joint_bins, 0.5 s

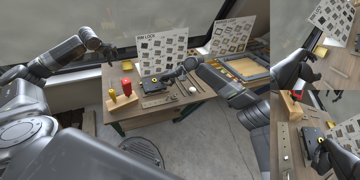R joints 75 21 -74 73 87 -67 -32, 535 -19 60, -5 -11 -99, 19 98 -12, 0, tips 17 36 106, 19 55 108, 7 44 67, -10 42 60, -21 41 55. L joints 66 68 -52 107 62 -73 36, 516 354 173, 0 0 -100, -100 -1 0, 46, tips 15 -17 124, 23 -77 125, 6 -77 126, -10 -40 66, -22 -39 59. Torso joints 259. Base. Head 21 51. Camera 98 29 557, 53 23 -81, 36 -93 -2

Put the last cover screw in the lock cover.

128 127 128 126 128 128 126 0 128 128 128 128 128 128 128 128 128 128 128 128 128 128 128 128 128 128 128 128 128 128 121 128 128 128 128 128 128 128 128 128 128 128 128 128 128 128 128 128 128 128 128 128
